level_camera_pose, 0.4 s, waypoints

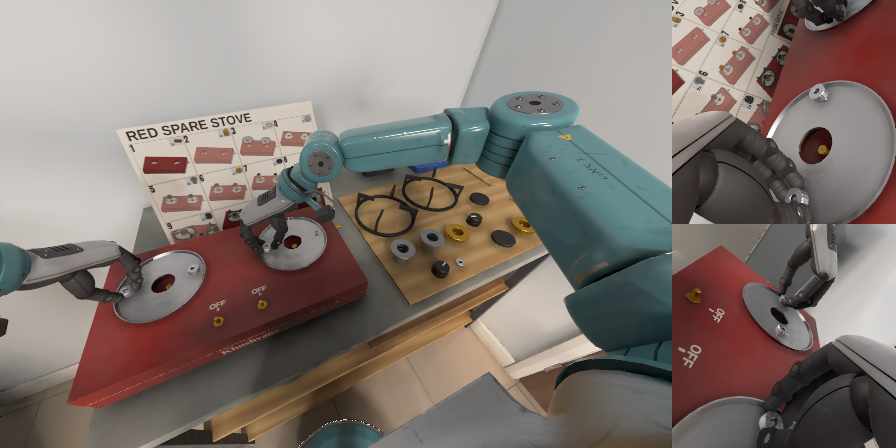R -144 363 294, -11 99 -3, -99 -11 -13, 11, tips 16 33 124, 24 59 125, 6 58 125. L -373 362 193, -8 100 -1, -32 -4 -95, 11, tips 16 -33 125, 24 -59 125, 7 -60 126. Base. Head -23 46. Camera 1277, 0 72 70, 100 0 0
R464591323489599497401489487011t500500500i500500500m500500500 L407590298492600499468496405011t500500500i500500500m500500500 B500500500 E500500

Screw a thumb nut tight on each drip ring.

R464591323489599497409491540000t500512496i498493498m500494497 L407590298493600498424494436000t501484495i499506498m500508497 E501500
